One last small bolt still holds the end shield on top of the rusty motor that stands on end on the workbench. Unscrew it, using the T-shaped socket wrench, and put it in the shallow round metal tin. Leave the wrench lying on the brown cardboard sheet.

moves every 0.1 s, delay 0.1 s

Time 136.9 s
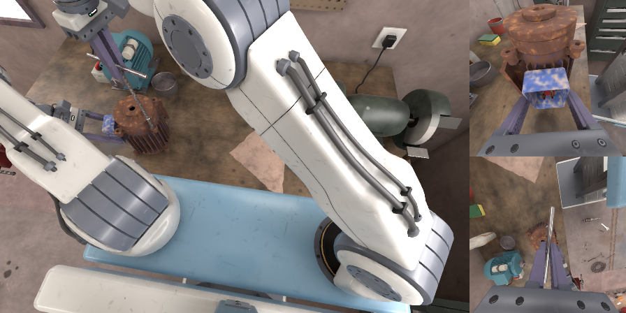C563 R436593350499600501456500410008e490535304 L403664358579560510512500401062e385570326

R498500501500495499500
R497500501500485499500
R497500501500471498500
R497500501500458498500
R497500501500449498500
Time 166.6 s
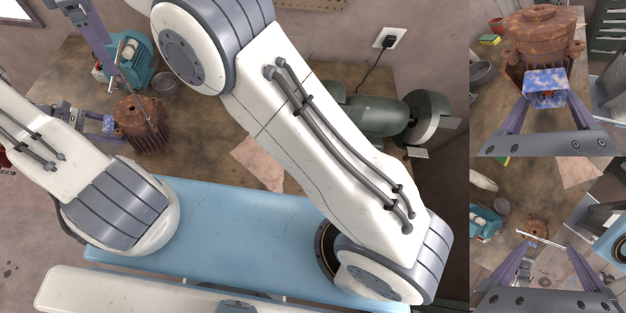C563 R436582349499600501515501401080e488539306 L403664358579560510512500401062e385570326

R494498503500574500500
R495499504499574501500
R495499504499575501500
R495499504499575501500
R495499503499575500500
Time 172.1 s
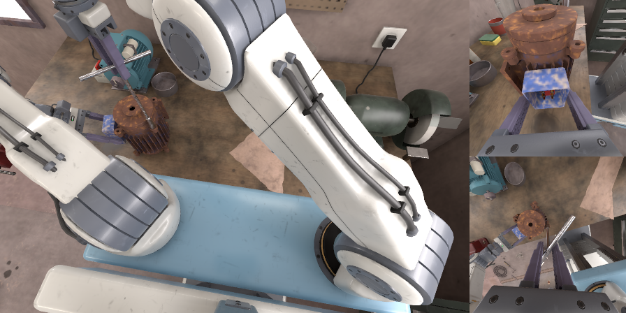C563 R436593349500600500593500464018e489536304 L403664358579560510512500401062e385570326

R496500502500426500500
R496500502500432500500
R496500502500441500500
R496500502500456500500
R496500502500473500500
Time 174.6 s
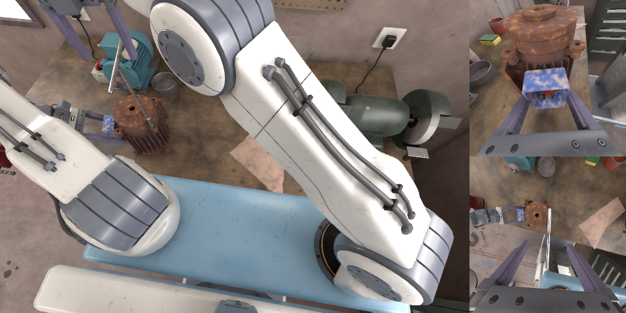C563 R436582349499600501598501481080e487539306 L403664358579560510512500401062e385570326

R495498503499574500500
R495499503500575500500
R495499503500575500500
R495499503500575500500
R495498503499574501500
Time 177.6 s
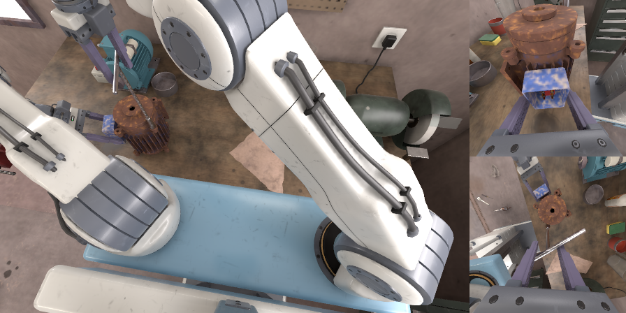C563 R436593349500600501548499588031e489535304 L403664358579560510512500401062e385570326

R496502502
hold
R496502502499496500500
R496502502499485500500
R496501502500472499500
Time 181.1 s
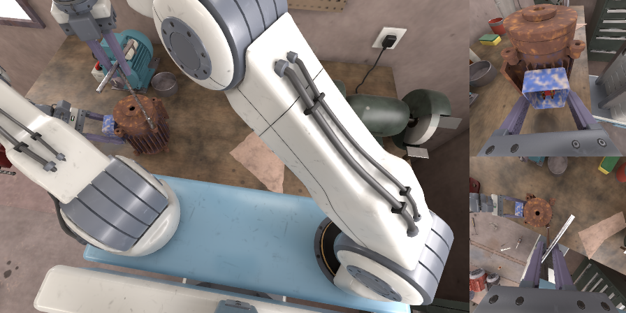C563 R436593349500600500593500537018e489535304 L403664358579560510512500401062e385570326

R496501502500464500500
R496501502500479500500
hold
hold
hold
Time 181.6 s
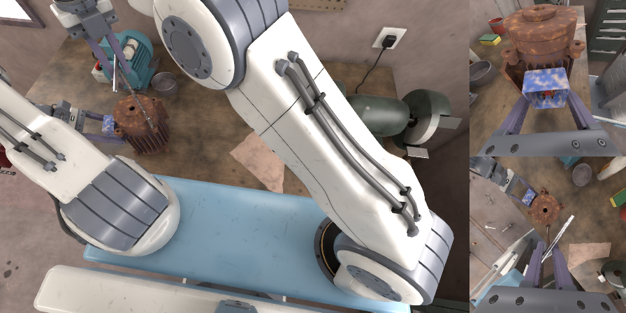C563 R436592350499600500578500562018e490535305 L403664358579560510512500401062e385570326

hold
R496500502500496499540
R496498502500497499540
R495486502500502500540
R495475502500510500522
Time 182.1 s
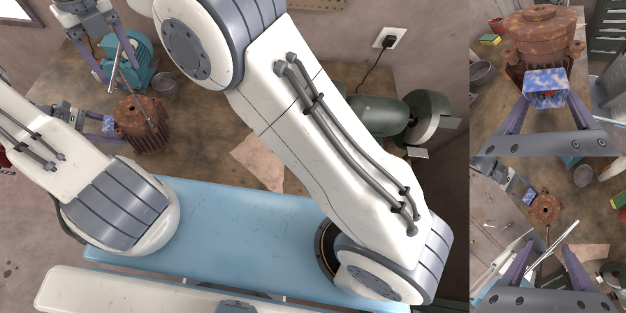C563 R436592349500600500577500563075e489536305 L403664358579560510512500401062e385570326

R495469502500520500500
R495471503500531500500
R495480503500546500500
R495489503500560500500
R495495503499568500500
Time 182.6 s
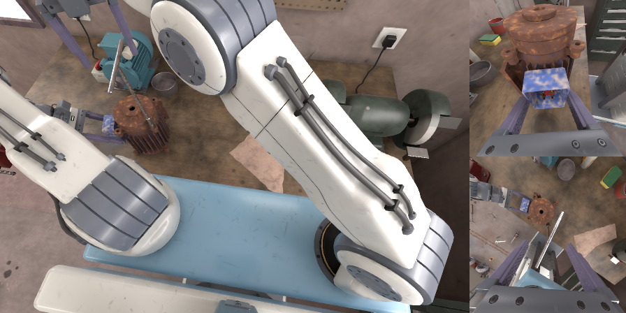C563 R436582349499600501598500521080e488539306 L403664358579560510512500401062e385570326

R495498503499572500500
R495498503499574501500
R495499503500575500500
R495498503500575500500
R495499503499574500500
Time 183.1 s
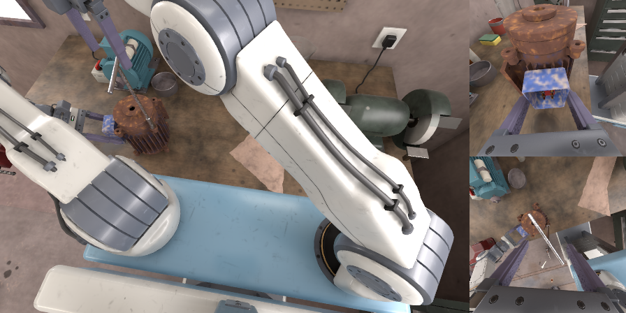C563 R436582349499600501569501428080e488538306 L403664358579560510512500401062e385570326

R495499504499574500500
R495499504499574501500
R494499504499575500500
R495498503500575500500
R495499503499575500500
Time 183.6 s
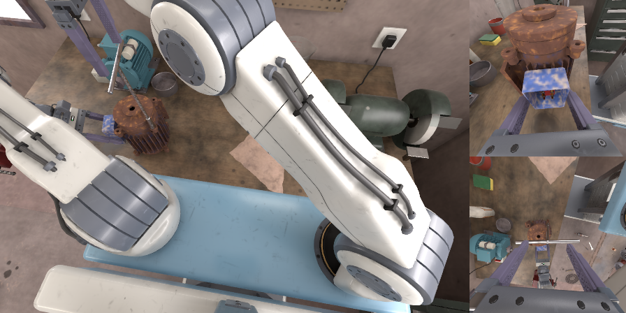C563 R436582350499600501474500404080e487539306 L403664358579560510512500401062e385570326

R495499503500574500500
R495499503499574501500
R494499503499574501500
R494498503499575501500
R495499503499575500500
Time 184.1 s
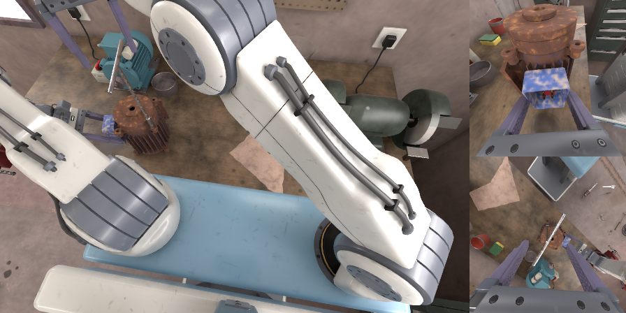C563 R436582349499600501404499473080e488538306 L403664358579560510512500401062e385570326

R495499503499575500500
R495499503499574500500
R495499503500574500500
R495499503500574500500
R495498503499575500500
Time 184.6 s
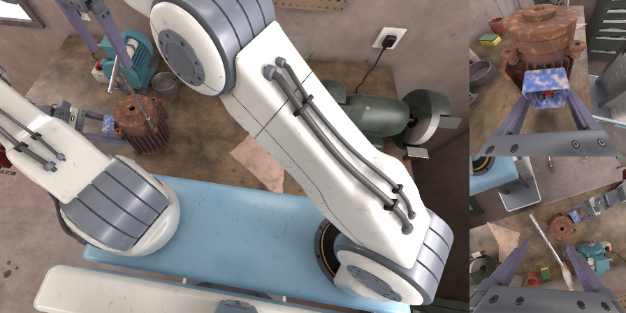C563 R436582349500600501427499569080e488538306 L403664358579560510512500401062e385570326

R494498504499575501500
R494499504499575501500
R495499503500573500500
R495501503500564500500
R495505503500552500500
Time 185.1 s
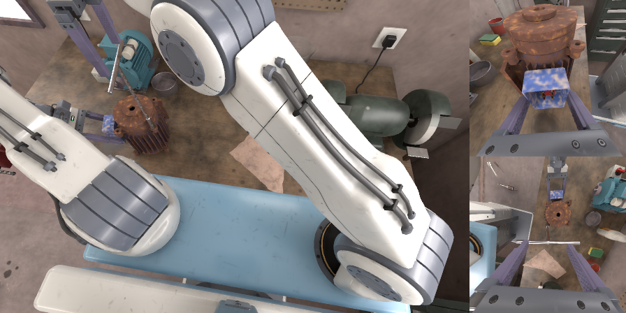C563 R436582349499600501519499598080e488539306 L403664358579560510512500401062e385570326

R495517503500534500500
R496527503
R497530502
R497525502500502500460
R497516501499501500460
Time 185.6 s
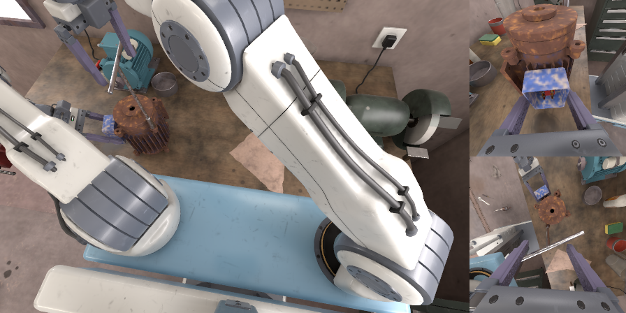C563 R436591349500600501547499588080e489535304 L403664358579560510512500401062e385570326

R496508502500500500460
hold
hold
R496500502500500500460
R497500502500500500460
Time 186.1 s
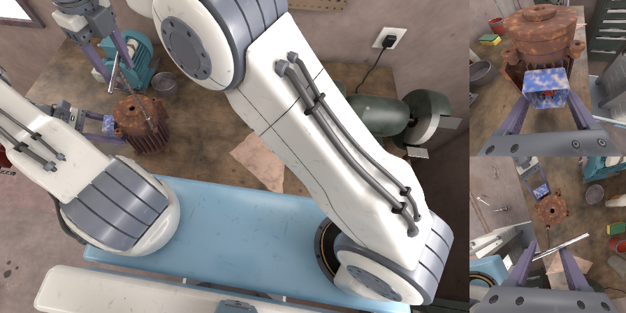C563 R436593349500600501547499588038e489535304 L403664358579560510512500401062e385570326

R497500502500500500462
R496500501500497500500
R496500501500486499500
R496500501500473499500
R496500502500455499500
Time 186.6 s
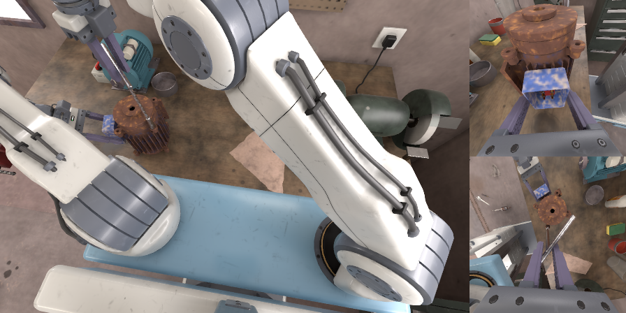C563 R436593349500600501535499594018e489535304 L403664358579560510512500401062e385570326

R496500502500442500500
R496500502500433500500
R496500502500428500500
R496500502500427499500
R496500502500426499500
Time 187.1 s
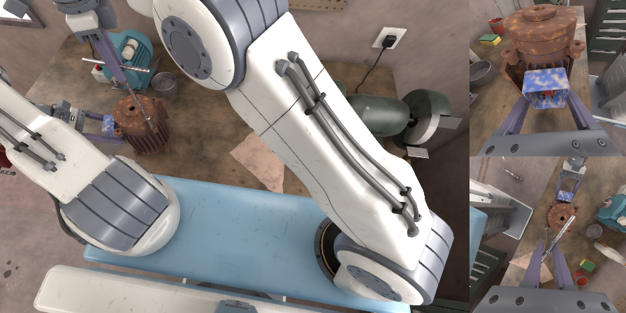C563 R436593349500600501458499591018e489535304 L403664358579560510512500401062e385570326

R496500502500426499500
R496500501500426499500
R496500501500426499500
R496500501500426499500
R497500502500426500500
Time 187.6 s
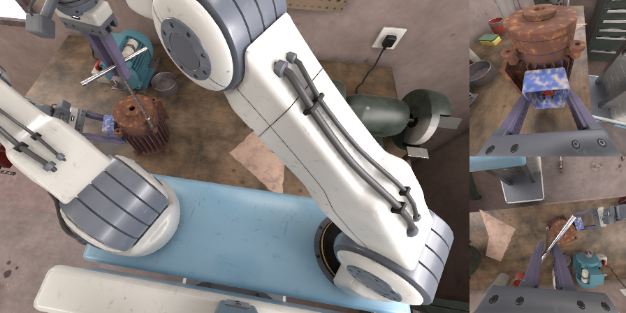C563 R436593349500600500401500516018e489536304 L403664358579560510512500401062e385570326

R497500502500426500500
R497500502500426500500
R496500502501426499500
R496499502501428500500
R496499502501429500500
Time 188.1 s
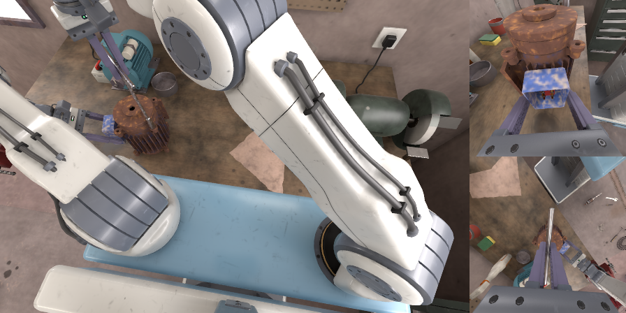C563 R436593349500600500434500425008e489535304 L403664358579560510512500401062e385570326

R496499502500429500500
R496499502500430500500
R496499502500430500500
R496499502500429500500
R496499502500429500500
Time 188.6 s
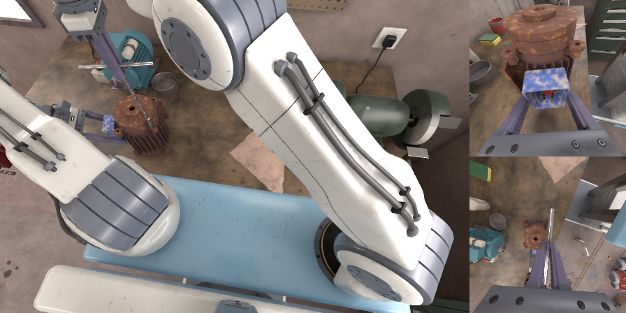C563 R436593349500600500525500403008e489535304 L403664358579560510512500401062e385570326

R496499502500429500500
R496499502500429500500
R496499502500429500500
R496499502500429500500
R496499502500430500500
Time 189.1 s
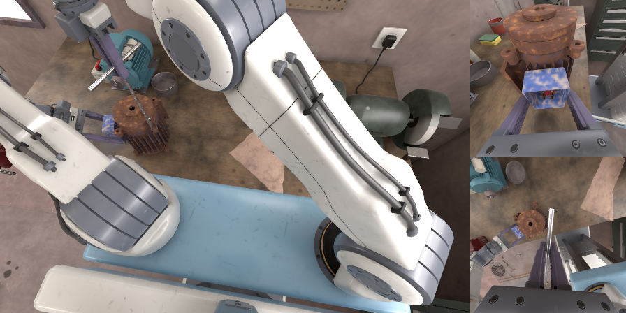C563 R436593349500600500594500467008e489536304 L403664358579560510512500401062e385570326

R496499502500430500500
R496499502500431500500
R496499502500439500500
R496499502500450500500
R496499502500468500500
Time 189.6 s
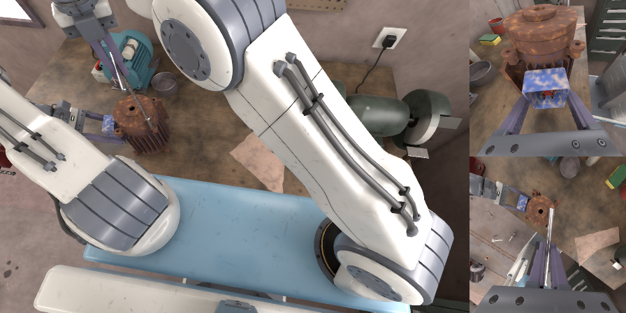C563 R436593349500600501585500553008e489536304 L403664358579560510512500401062e385570326

R496499502500483500500
hold
hold
hold
hold
R497499502500500500540
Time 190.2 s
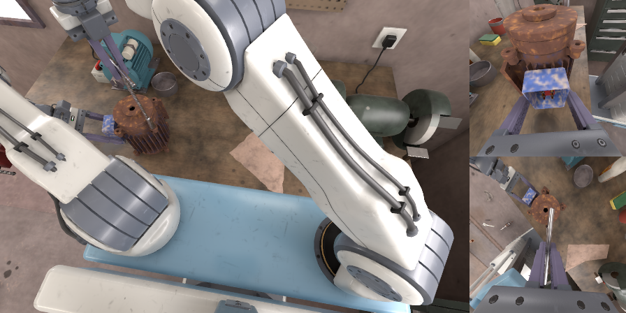C563 R436593349500600501576500565008e489536304 L403664358579560510512500401062e385570326

R497499502500500500540
R497499502500500500540
hold
R496500502
hold
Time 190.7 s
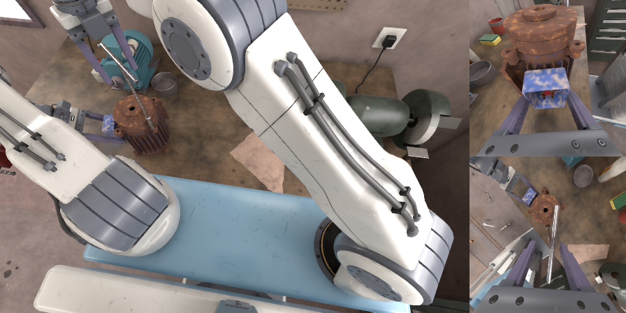C563 R436593349500600501576500565050e489535304 L403664358579560510512500401062e385570326

R496493502
R496482502
R495471502
R495465503
R497469505498504502500
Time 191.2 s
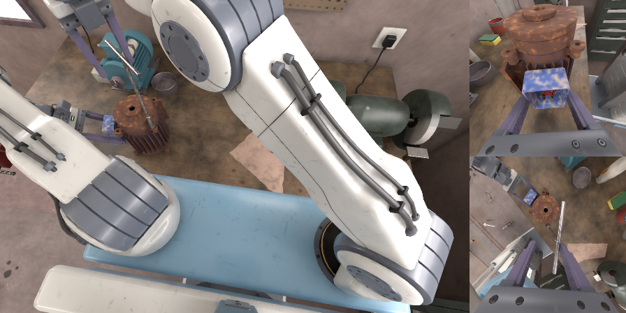C563 R436586349500600501576500565050e488537305 L403664358579560510512500401062e385570326

R501481508495511504500
R506492512491519507500
R511499515488525508500
R515502519485530509500
R519503521483535510500
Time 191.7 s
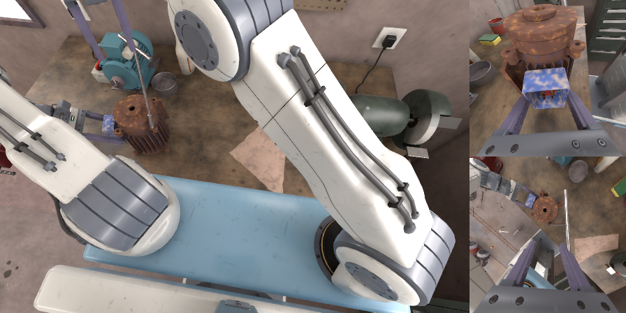C563 R440582353490599490589513543050e494536310 L403664358579560510512500401062e385570326

R521504523481538510500
R523503524480540510500
R521506522478541510500
R518511519476541509500
R509519512474539507500
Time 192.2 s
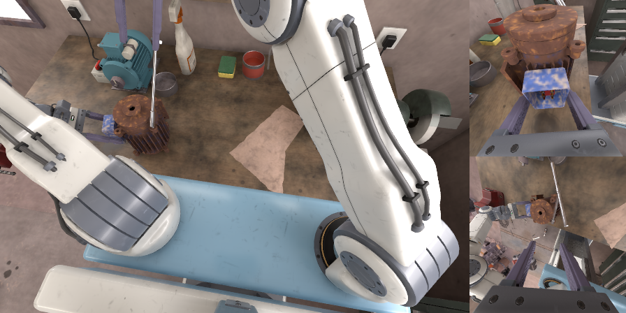C563 R450584361466591475594531484050e507531316 L403664359580560510512500401062e385570326

R498525503472536505500
R489530494471532504500
R484532489470529502500
R483533488471525501500
R482533488473522500500
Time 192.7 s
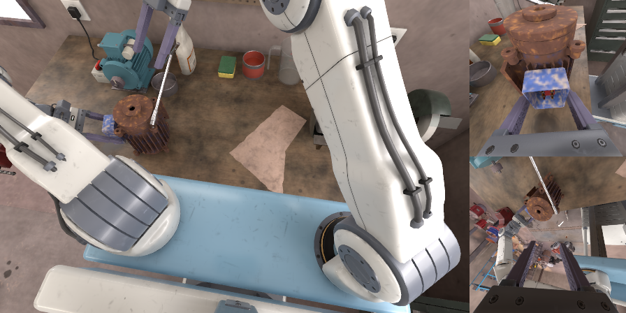C563 R447595359447575461573518435050e511534321 L403664359580560510512500401062e385570326

R483532488479517499500
R485531488485509498500
R487528490491503498500
R489524492495499498500
R492518495497498498500
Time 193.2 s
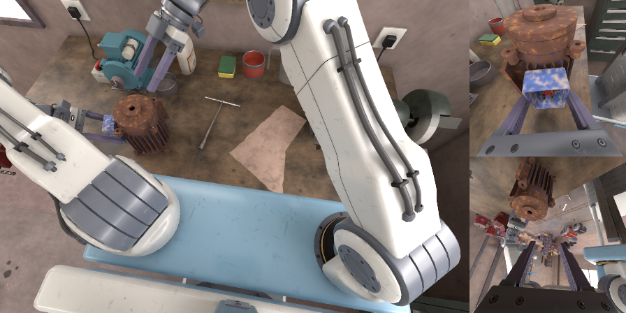C563 R441608354443567453564501423050e508540324 L403664359580560510512500401062e385570326

hold
hold
R498502500500500500500
hold
hold
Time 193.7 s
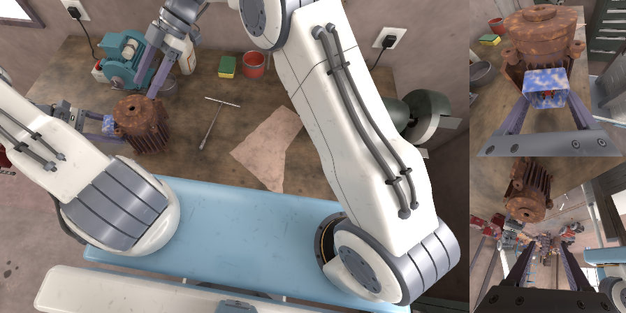C563 R441609353443567452565500424050e507542325 L403664359580560510512500401062e385570326

hold
hold
hold
R499501502
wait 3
R506509508505500496500 L498501500500500500518
R514517515511500492497
R524527523516499488500 L497502501
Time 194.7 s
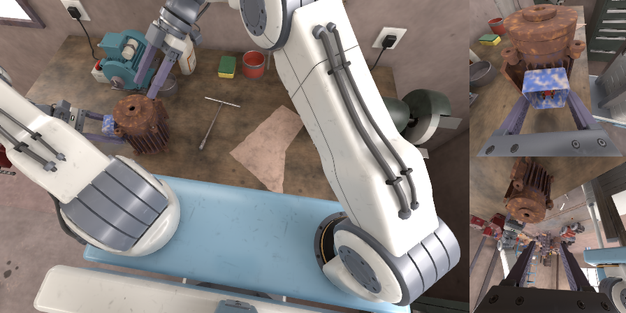C563 R443611355446571455565501424050e507541324 L403664358580560510512500401080e385570326

R531534529519499486500
R537538533521498484500 L494500502501499501500
R540540535522497483500 L490496501501498501500
R540542535523494482500 L481489500502496503500
R538544533523492482497 L475482499503495504500
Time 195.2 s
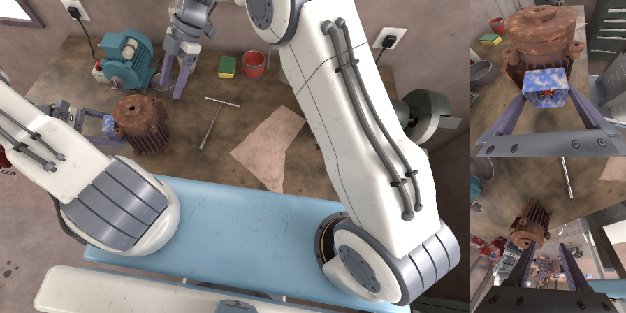C563 R456624366462589474567508426047e509539324 L401663358579560511513501401080e385568325

R533548529522488482500 L475471496503495505500
R528552525521485483500 L481461493502496506500
R523556521519483484500 L488454491500499510500
R519558517517481485500 L495451489498502515500
R516559515515481486500 L500451488496505521500
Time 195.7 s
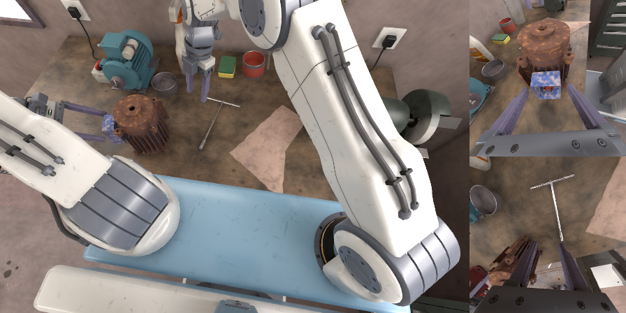C563 R469644376487599497581509443044e505544325 L394649356572567517518505402080e387550319

R514560514512482488497 L506453488496507524487
R511560511509484491500 L516459488496510526500
R508560508506487493500 L526465490496514526484
R505557505503492495500 L534471491498517527500
R502553503500496496500 L538474493500519527488
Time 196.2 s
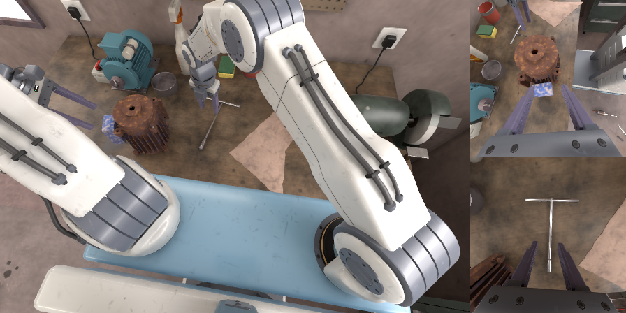C563 R475668380500600509593503464041e500558329 L400631351546589506504504400056e409522315

R500542502 L541477494503521526500
R499531501 L544481496505523525489
R498522501 L546490498506525522500
R498516501 L548499500506527518493
R498511501 L550507501505528514500
